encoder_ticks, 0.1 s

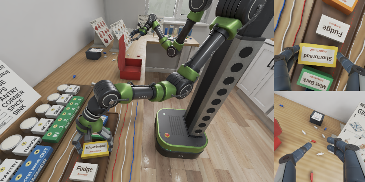R joints 38 11 123 59 -115 42, 555 -383 195, 85 3 -53, 26 -90 36, 40, tips 0 -29 146, 12 28 147, -12 28 146. L joints 32 28 79 -1 -65 156, 597 593 32, -8 28 -96, 97 25 -1, 95, tips 0 53 146, 12 -59 146, -12 -61 147. Torso joints 549. Base. Camera 436 818 506, 3 -79 -62, -100 -7 4
2477,2171,3448,2714,735,2527,40,0,-29,146,12,28,147,-12,28,146,2415,2371,2952,2038,1303,3823,95,0,53,146,12,-59,146,-12,-61,147,549,0,0,2048

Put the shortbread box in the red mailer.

2479,2170,3450,2715,734,2526,40,0,-29,146,12,28,147,-12,28,146,2389,2356,3068,2037,1238,3818,80,0,38,146,12,-38,147,-12,-51,148,549,0,0,2048
